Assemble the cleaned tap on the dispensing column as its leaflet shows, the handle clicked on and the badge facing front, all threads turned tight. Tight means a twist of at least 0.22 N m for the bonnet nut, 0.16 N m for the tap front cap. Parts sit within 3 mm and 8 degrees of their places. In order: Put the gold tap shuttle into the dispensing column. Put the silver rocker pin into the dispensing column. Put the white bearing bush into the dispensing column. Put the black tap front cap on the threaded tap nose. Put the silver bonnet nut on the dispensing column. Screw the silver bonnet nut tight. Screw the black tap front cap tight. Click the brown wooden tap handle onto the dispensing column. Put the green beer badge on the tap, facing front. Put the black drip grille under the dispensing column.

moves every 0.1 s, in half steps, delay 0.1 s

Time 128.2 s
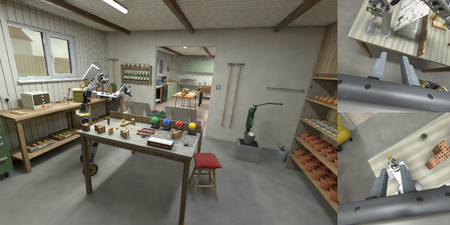C516 R354611861541576551578500437026e320600770 L276574854565574483475500403030e205578908

R483482481e503502495
hold
R498500499
hold
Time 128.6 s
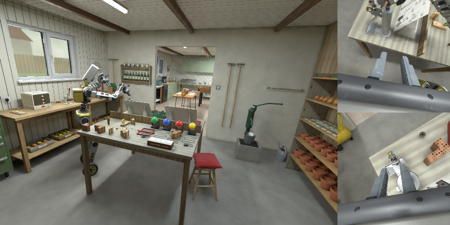C516 R351608858541576551578500437026e321601767 L276574854565574483475500403030e205578908

hold
R507492470505508503512
R515482441513516506500
R522474417520520509500
R525470406523522513500
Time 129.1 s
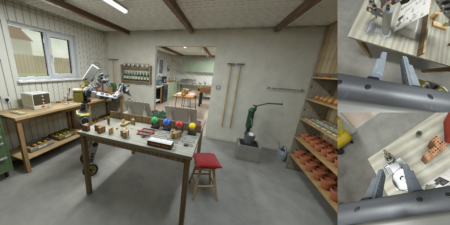C516 R353606851542574552574505433038e322602762 L275574854565574483475500403030e205578908

R526470399524524514500
R526472399525524512500
R526474399525524512500
R526476399528524511500
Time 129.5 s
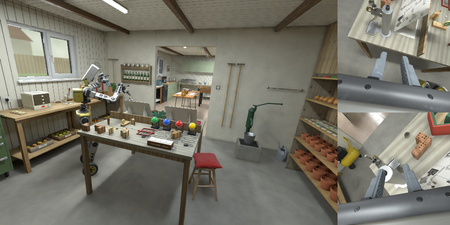C516 R358599830545568558560524424038e324607743 L276574854565574483475500403030e205578908

R528480398528522511500
R529486397526522510500
R529492397524522509500e467516411
R529500397523522509500e461516415
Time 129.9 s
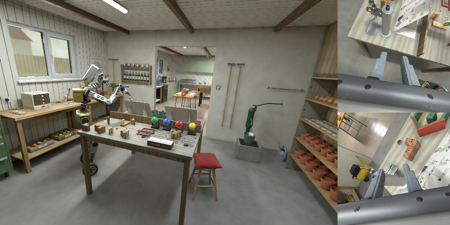C516 R364595808550559563544545422038e320611722 L276574854565574483475500403030e205578908

R529510397518522509500
R529518397514524509500
R529528397508524506500
R527536398502522505500e447502435
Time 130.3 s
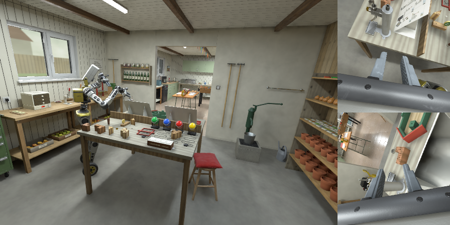C516 R370597785558554562527559424038e310613703 L276574854565574483475500403030e205578908

R524542398497520507500e452508453
R523548400492518507500
R521552399487518505500
R521554399482518505500
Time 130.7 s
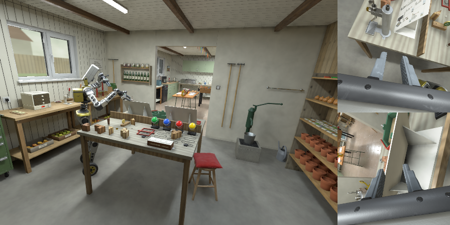C516 R376605762564557552513559420038e299614691 L276574854565574483475500403030e205578908

R520554399480514506500
R518554398476512504500
R516554397473510505500
R515552394471508504500
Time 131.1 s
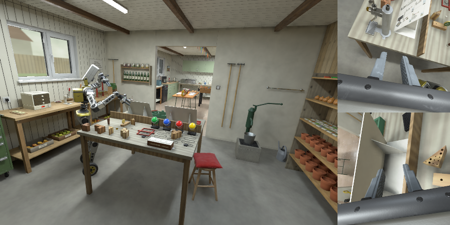C516 R380616740567565536502547412038e291619688 L276574854565574483475500403030e205578908

R513546393470504503500
R512544395470502503500
R512540395468500502500
R513538393468496502500
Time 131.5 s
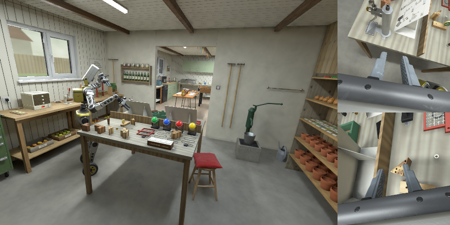C516 R383626717566573519498527404038e286620685 L276574854565574483475500403030e205578908

R513538393468496502500
R512546404470496503500
R517568442481496502500
R521588479
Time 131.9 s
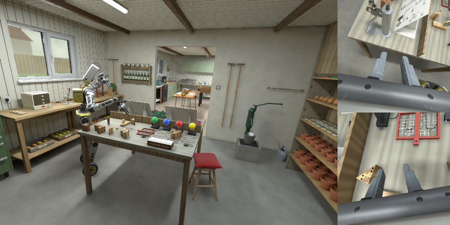C516 R386635695564576503501503400038e284618683 L275574854565574483475500403030e205578908

R519584498
R513564502
R505534503
hold
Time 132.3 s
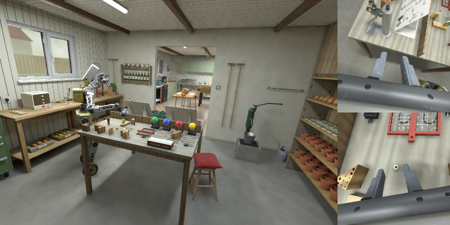C516 R390652692564577502502500400038e284621684 L276574854565574483475500403030e205578908

hold
hold
R510524502
R519546502
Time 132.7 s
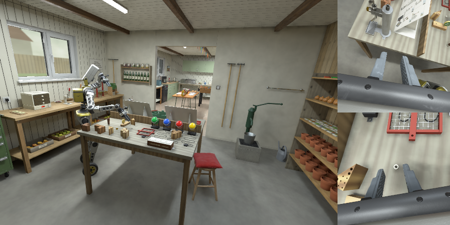C516 R390654692564577502502501400038e284622685 L275574854565574483475500403030e205578908

R524558500
R524558500498500499500
R519548502
R514534502
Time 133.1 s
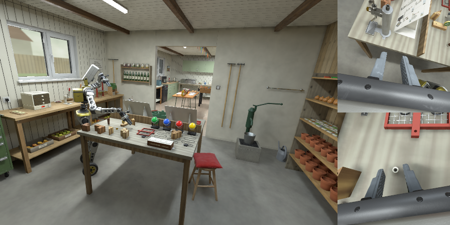C516 R395666692564577501502500400038e287624688 L276574854565574483475500403030e205578908

R511528501
R511528501
R511528501
R512524499
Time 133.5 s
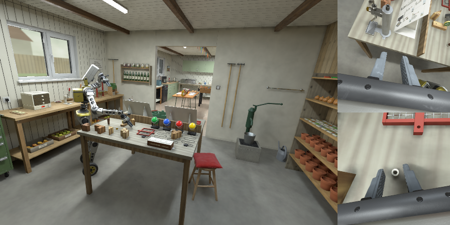C516 R398673692564577501502500400038e290626692 L276574854565574483475500403030e205578908

R507514499
hold
hold
R500500500500500500462
R500500500
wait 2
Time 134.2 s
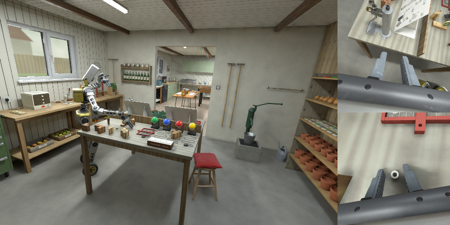C516 R399675692564577501502500400038e292626694 L276574854565574483475500403030e205578908

hold
hold
R500496500
R500474500
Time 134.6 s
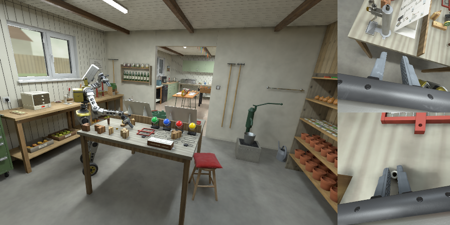C516 R399675692564577501502500400015e292626694 L276574854565574483475500403030e205578908

R500450500e497488488
R498432499
R500422500
R500410500
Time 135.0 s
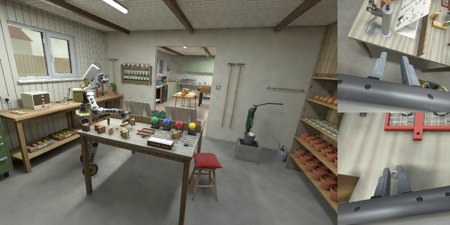C516 R399666692564577501502500400015e291624691 L276574854565574483475500403030e205578908

R499400502
R498394513503496499500
R495398529504490497500
R490410553505482498500e507478494
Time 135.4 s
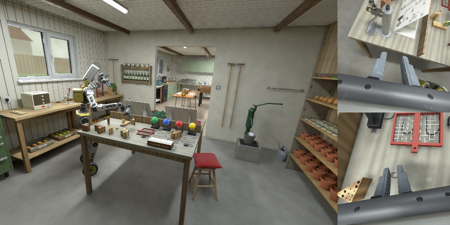C516 R399644694565576502503501400015e292615687 L276574854565574483475500403030e205578908

R485422573506476496500e509488500
R482434589509472495500e508492502
R480444597509468495500e507494503
R480448601510468494500
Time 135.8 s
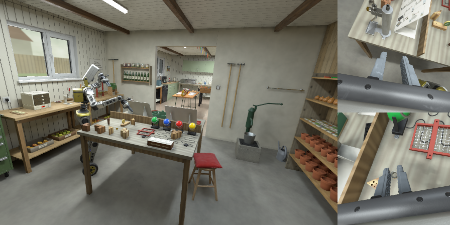C516 R396627708565574517520505402015e294612686 L276574854565574483475500403030e205578908

R480450601510466494500
R479450601509466495500
R476448602511466496500
R476446602512468494500
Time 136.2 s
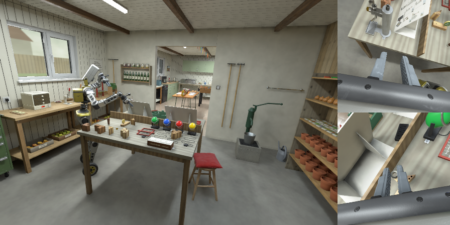C516 R391616731561570537543509410015e297609687 L276574854565574483475500403030e205578908

R475448599510468494500
R471448599510466494500e528486520
R467448597510468494500e534498532
R462450595507468494500e534504536
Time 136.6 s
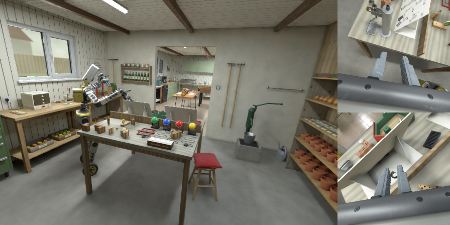C516 R385604752552564556564513425015e302604689 L275574854565574483475500403030e205578908

R453452593505468494500e534506541
R446454590504470495500
R442456585502472496500
R435458580500474496500
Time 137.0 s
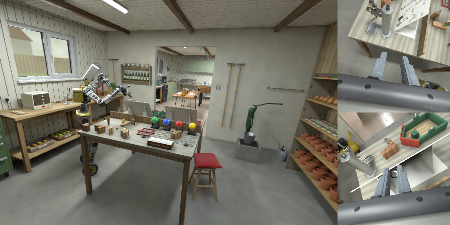C516 R375594773540560569581513442015e309605698 L276574854565574483475500403030e205578908

R428460577500474496500
R420464570497474496500
R416468564496476498500
R413470558494480499500
